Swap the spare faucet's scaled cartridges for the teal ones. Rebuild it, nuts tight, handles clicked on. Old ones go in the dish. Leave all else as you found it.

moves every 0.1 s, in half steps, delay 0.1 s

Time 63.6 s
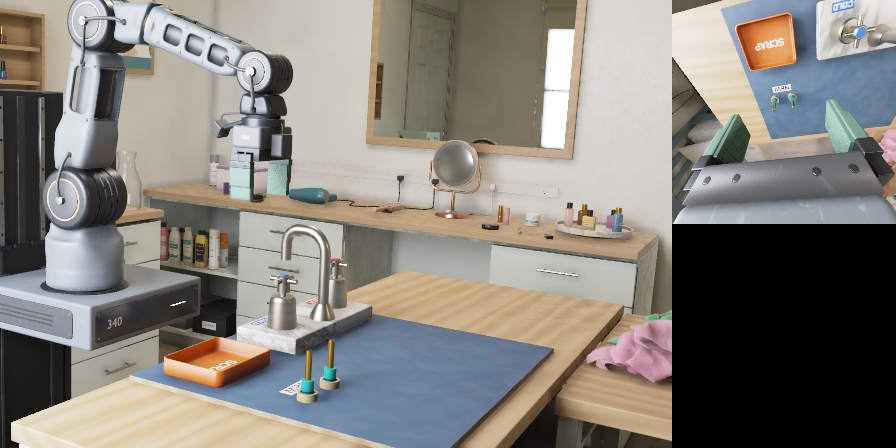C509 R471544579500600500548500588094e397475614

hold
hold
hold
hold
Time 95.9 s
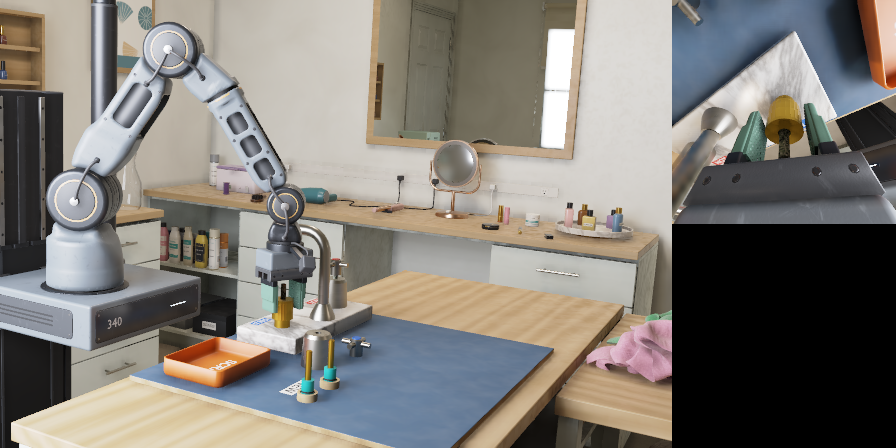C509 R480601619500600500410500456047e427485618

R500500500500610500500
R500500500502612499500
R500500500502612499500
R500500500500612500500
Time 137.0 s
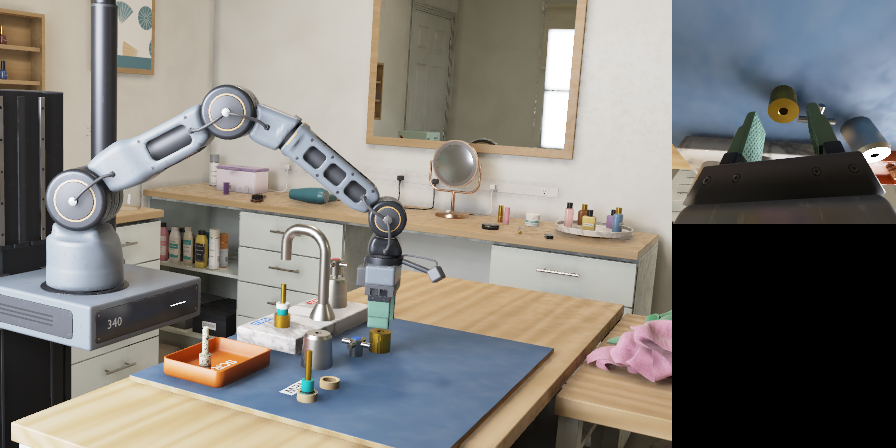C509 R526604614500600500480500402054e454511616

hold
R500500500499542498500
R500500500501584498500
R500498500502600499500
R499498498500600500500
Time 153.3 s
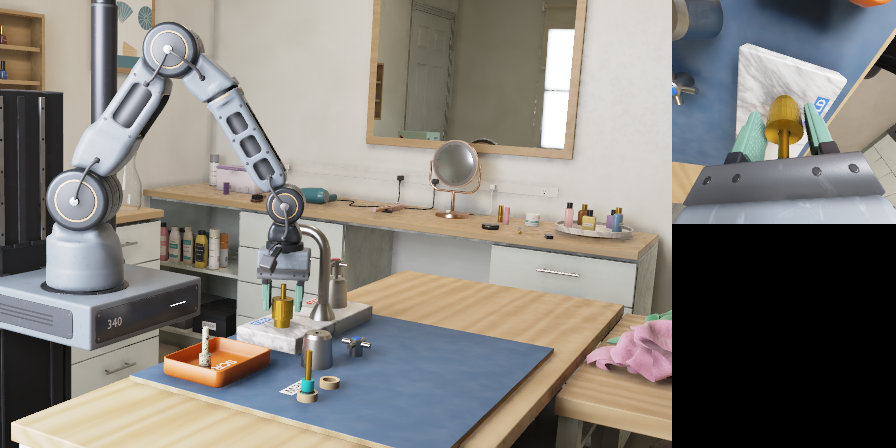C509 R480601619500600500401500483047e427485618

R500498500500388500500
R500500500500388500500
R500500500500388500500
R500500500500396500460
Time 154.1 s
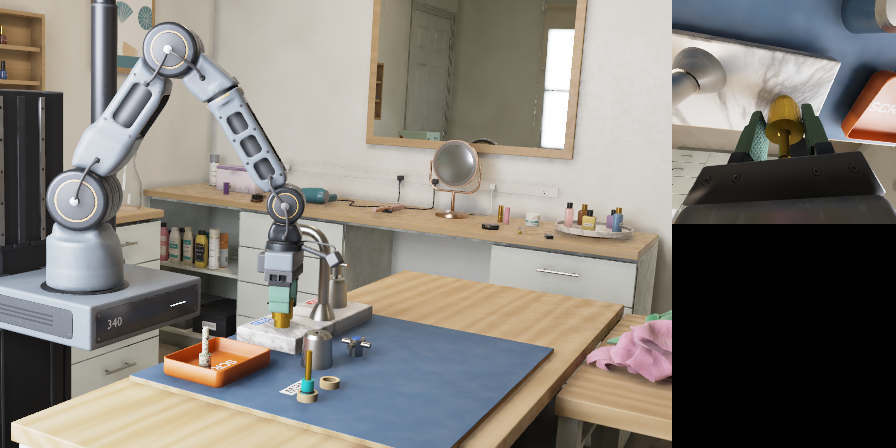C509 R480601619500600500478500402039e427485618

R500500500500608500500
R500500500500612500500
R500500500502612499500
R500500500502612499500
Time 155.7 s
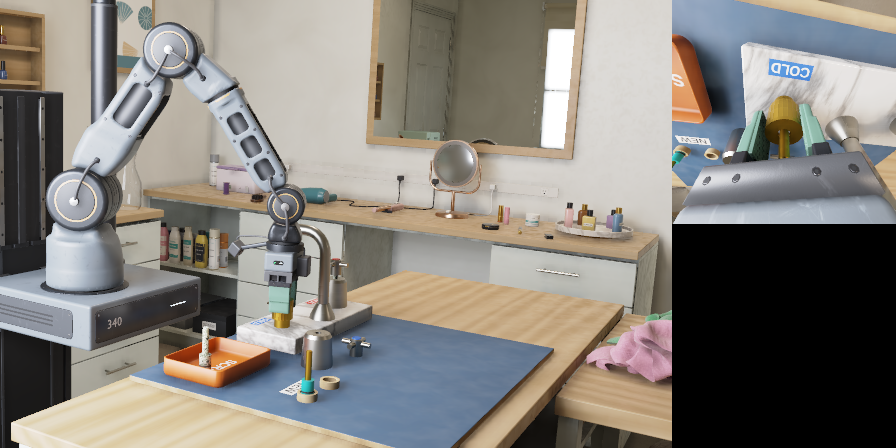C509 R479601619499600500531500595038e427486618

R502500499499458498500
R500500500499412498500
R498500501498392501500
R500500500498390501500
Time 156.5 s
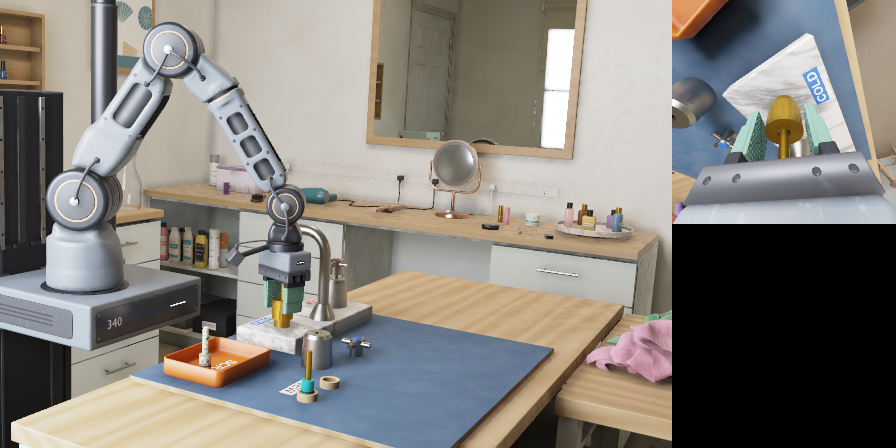C509 R480601618500600500421500561047e427485618

R500500500498388501500
R500500500498388501500
R500500500500390500500
R500500500500388500500
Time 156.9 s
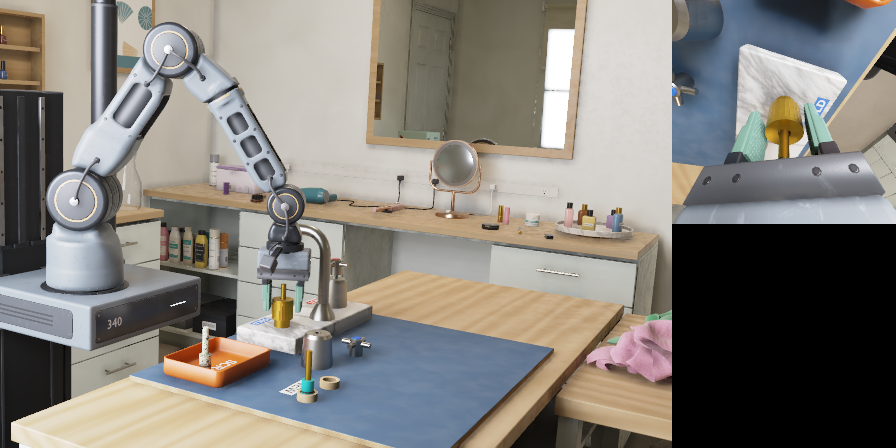C509 R480601619500600500402500482047e427485618

R500500500500390500500
R500500500500388500500
R500500500500388500500
R500500500500396500460
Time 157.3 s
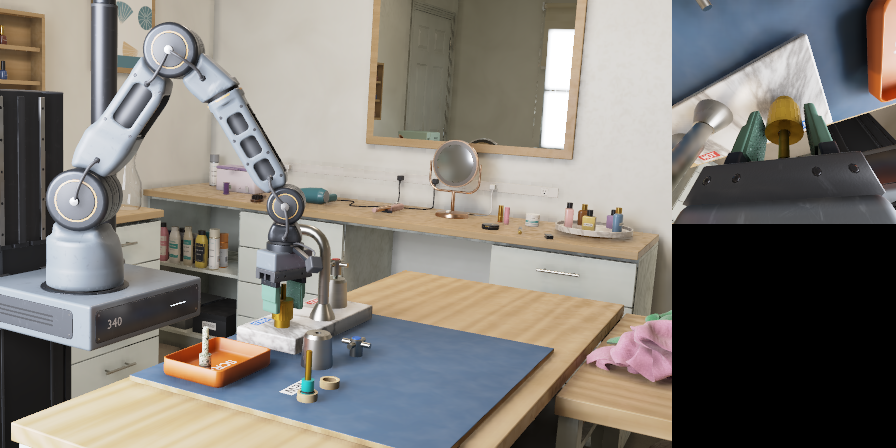C509 R480601618500600500447500415047e427485618

R500498500500434500460
R500500500500482500460
R500500500500542500460
R500500500500588500500
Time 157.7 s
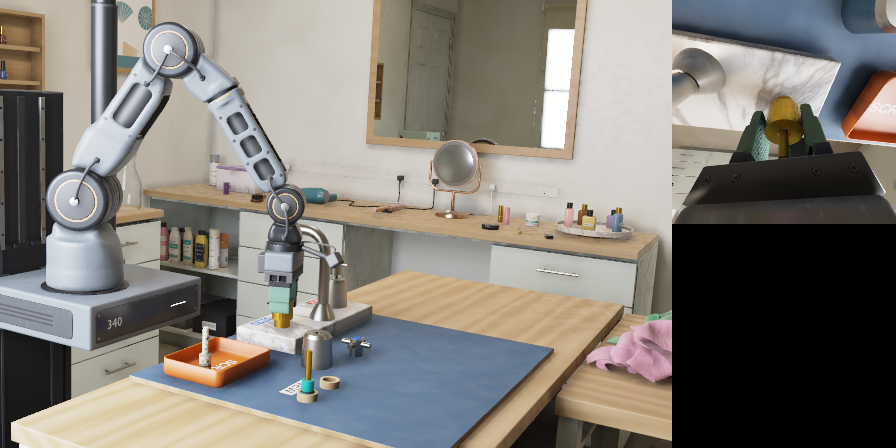C509 R480601619500600500479500402039e427485618

R500500500500608500500
R500500500500612500500
R500500500500612500500
R500500500500614500500
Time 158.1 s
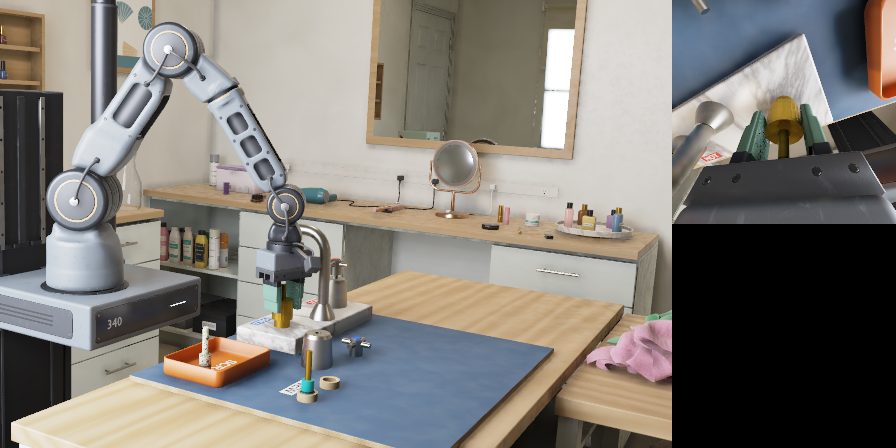C509 R480601618500600500415500447039e427485618

R500500500500612500500
R500500500500612500500
R501500502500610500500
R501500502499612498500
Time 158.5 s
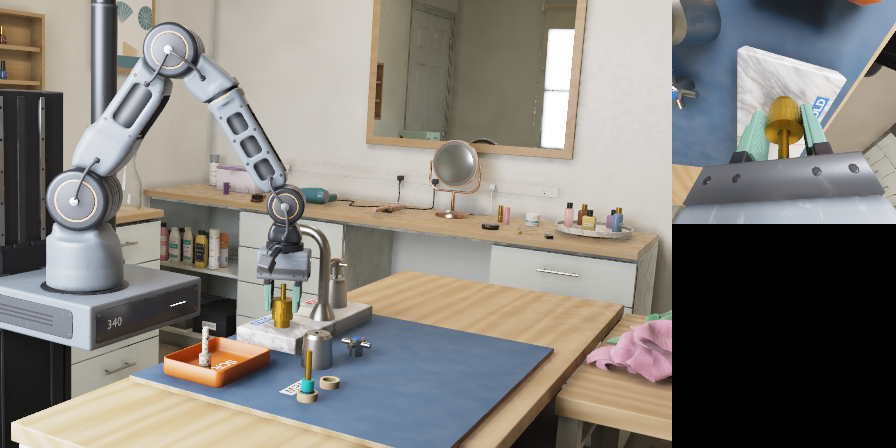C509 R480601618500600500404500528039e427485618

R501500502499610498500
R502500501499612498500
R502500499499612498500
R502500499499610498500
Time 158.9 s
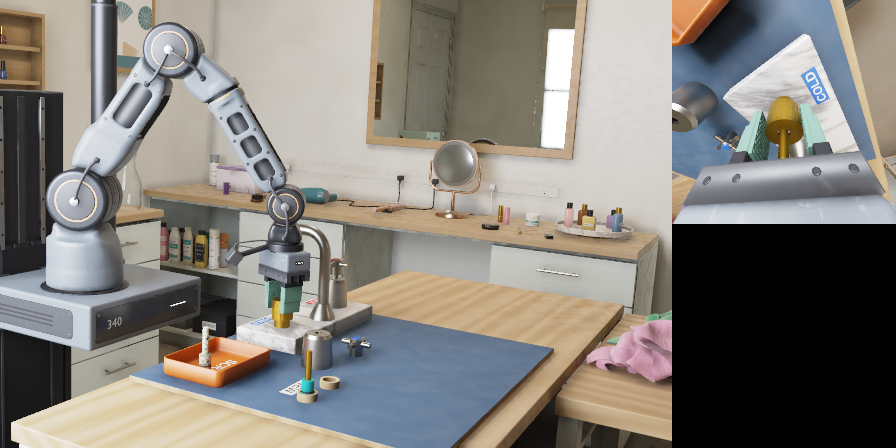C509 R479601619499600500456500590039e428486618

R502500499499612498500
R502500499499606498500
R502500499499564498500
R502500499499524498500
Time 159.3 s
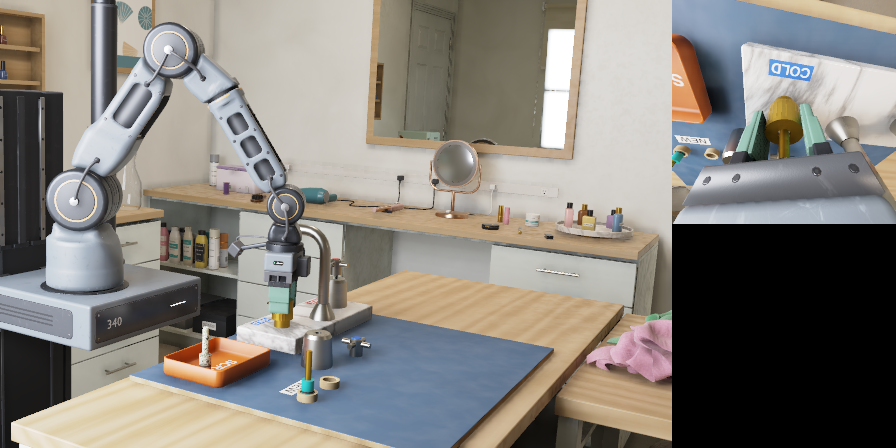C509 R479601619499600500531500595039e427486618

hold
hold
R502500499500500500510
R502500499500492500508
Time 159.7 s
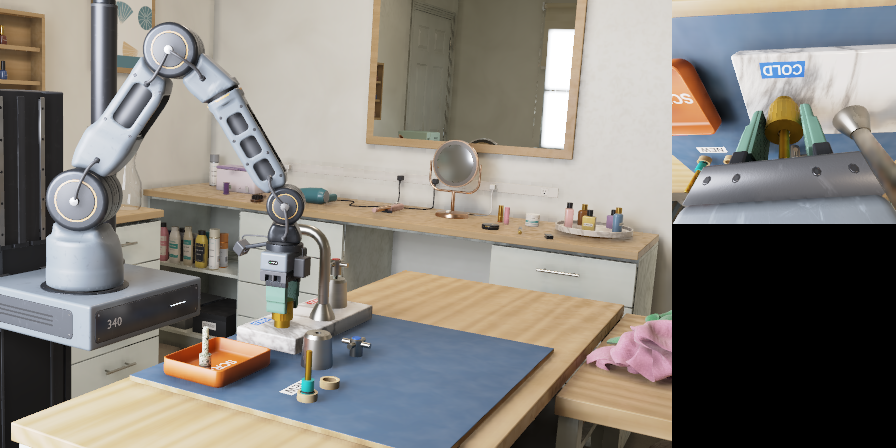C509 R479601619500600500535500594039e427486618

R502500499500454500500
R502500499500412500500
R500500500500392500500
R498500501500388500500
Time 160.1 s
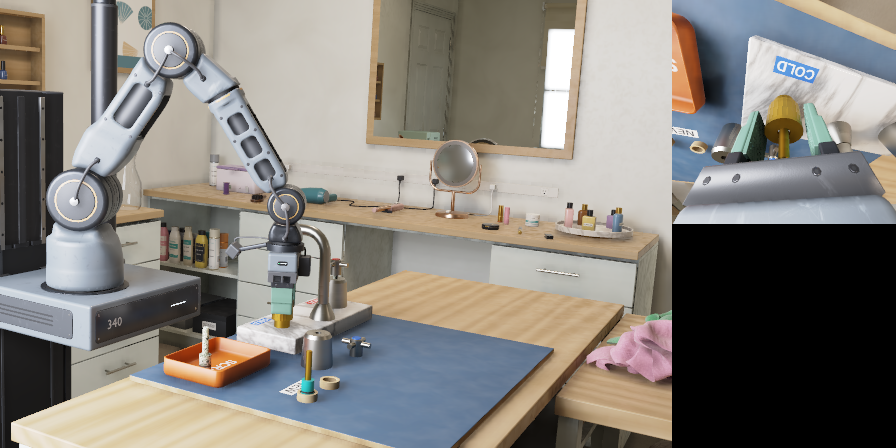C509 R480601619500600500482500598047e428486618

R498500501500388500500
R500500500498390501500
R500500500498388501500
R500500500500388500500
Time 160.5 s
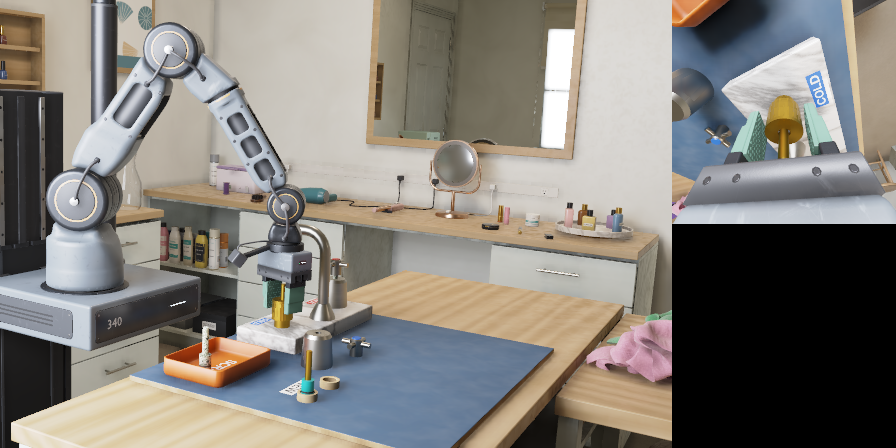C509 R480602619500600500415500553047e428486618

R499500498500388500500
R499500498500390500500
R500500500500388500500
R500500500500388500500
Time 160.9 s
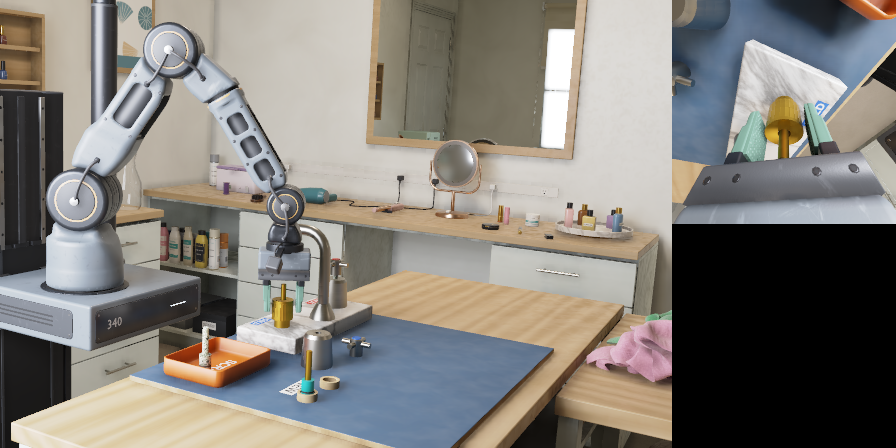C509 R480602619500600500404500473047e427486618

R500500500500388500500
R500500500500390500500
R500500500500388500500
R500500500500396500460
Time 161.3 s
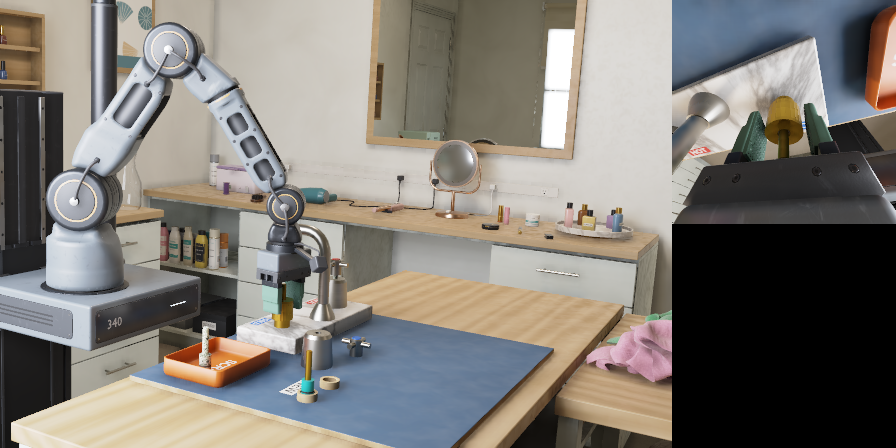C509 R480602619500600500456500410047e428486618

R500500500500434500460
R500500500500484500460
R500500500500542500500
R500500500500588500500
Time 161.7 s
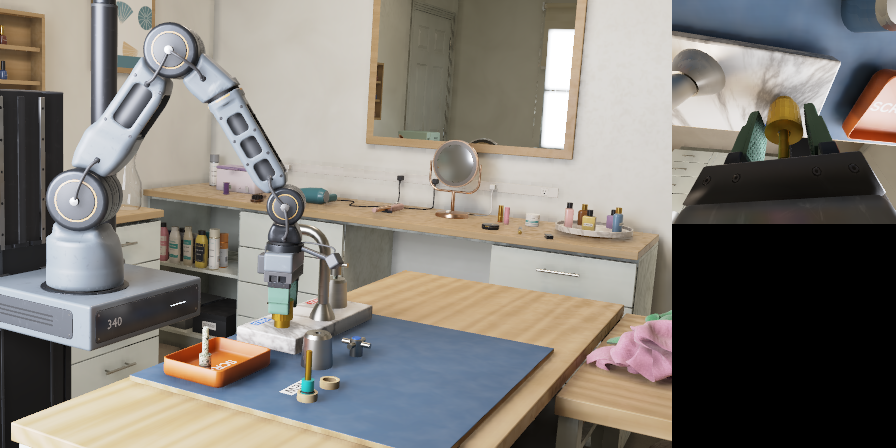C509 R480602619500600500471500404040e428486618

R500500500500608500460
R500500500500610500500
R500500500500612500500
R500500500500612500500
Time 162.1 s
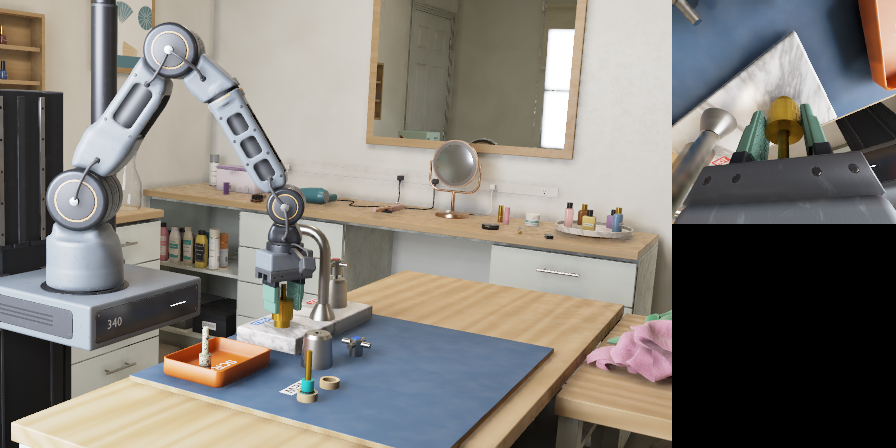C509 R480602619500600500410500456039e428486618

R500500500500612500500
R500500500500612500500
R500500500500612500500
R500500500500610500500
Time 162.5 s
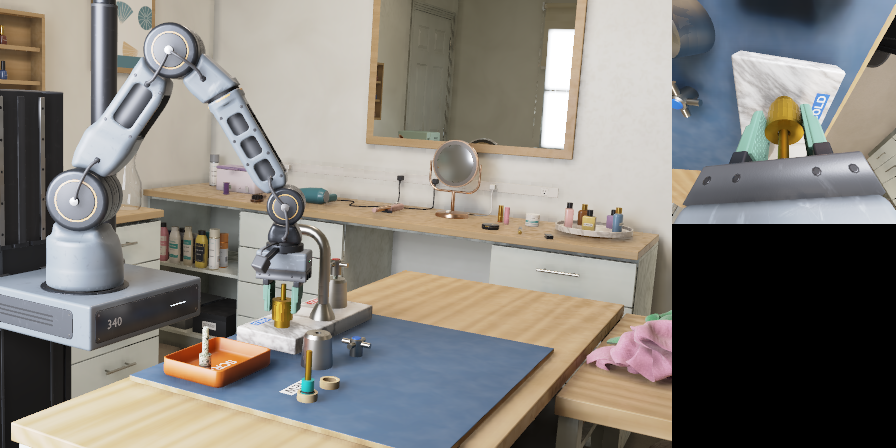C509 R480602619500600500407500537039e428486618

R500500500500612500500
R500500500499614498500
R500500500499612498500
R502500499499610498500
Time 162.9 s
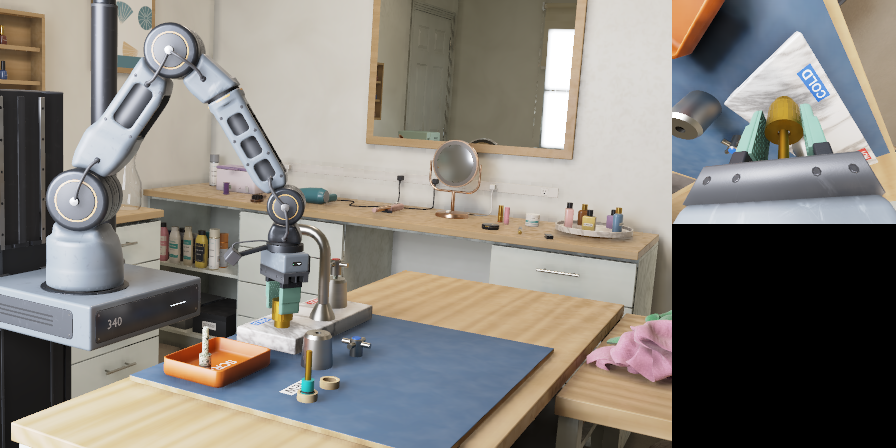C509 R480602619499600500465500594039e428486618

R502500499499612498500
R502500499499604498510
R502500499499566498508
R502500499499518498500
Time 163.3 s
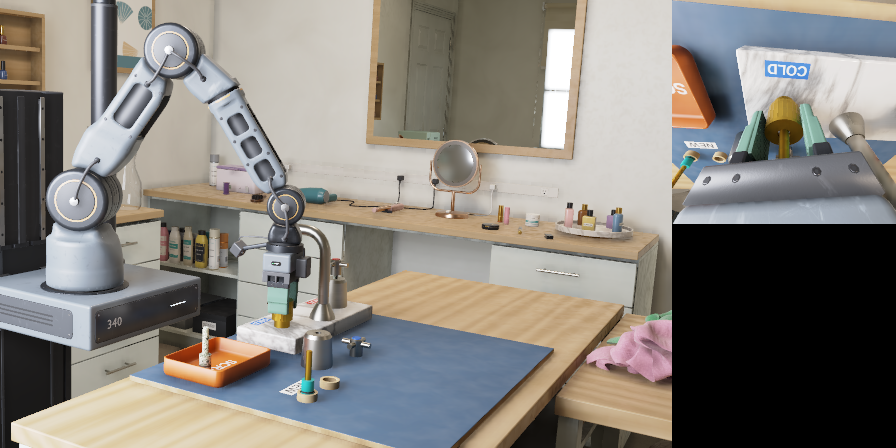C509 R480602619500600500533500594039e428486618

R502500499500458500500
R500500500500412500500
R498500501500392500500
R500500500500390500500
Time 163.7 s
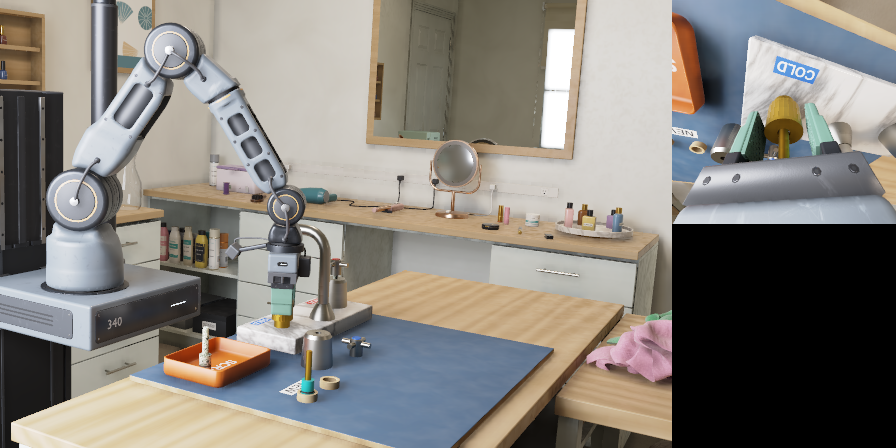C509 R480602619500600500482500598049e428486618

R500500500500388500500
R500500500498388501500
R500498500498388501500
R500500500500388500500
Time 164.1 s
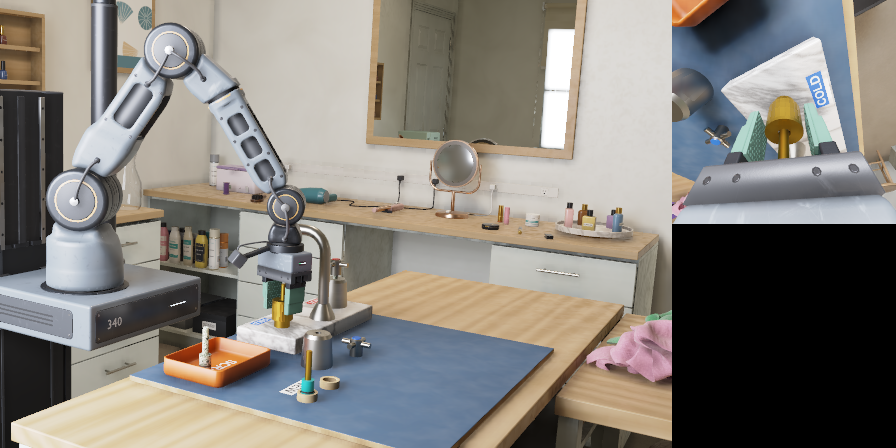C509 R480602619500600500415500553047e428486618

R499500498500388500500
R499500498500390500500
R500500500500390500500
R500500500500390500500
